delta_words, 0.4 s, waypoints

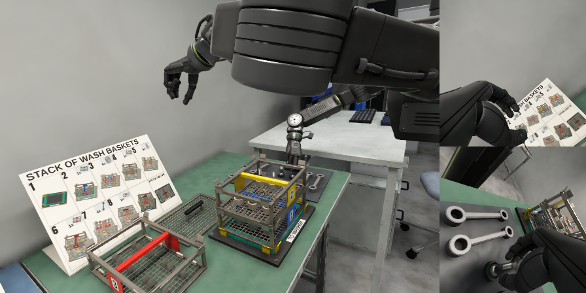R 281 446 988, -21 98 2, -11 0 -99, 20, tips 13 23 105, 19 56 106, 6 56 106, -8 33 55, -18 33 50. L -106 71 637, -30 93 22, 75 37 -55, 26, tips 12 -20 105, 20 -59 105, 5 -58 105, -9 -34 56, -18 -33 50. Base. Camera 502, -2 31 95, 100 8 0

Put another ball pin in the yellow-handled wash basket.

R right 0 close 20t500508500i500490500m500490500r500500500l500500499 L right 0t500500500i500499500m500500500r500500500l500500500 B500500500
